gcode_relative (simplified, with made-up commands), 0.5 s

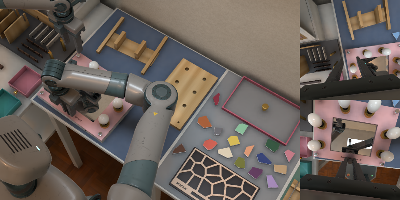R 396 198 838, 0 0 -100, -10 -100 0, 21. L 601 314 909, 0 0 -100, -10 -100 0, 52. Base. Camera -43 -431 2226, 40 25 -88, 51 -86 -2

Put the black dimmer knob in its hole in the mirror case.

T1 G91 G1 X0.5 Y1.5 Z-4.8 A0.0 B0.0 C0.0 S11.5
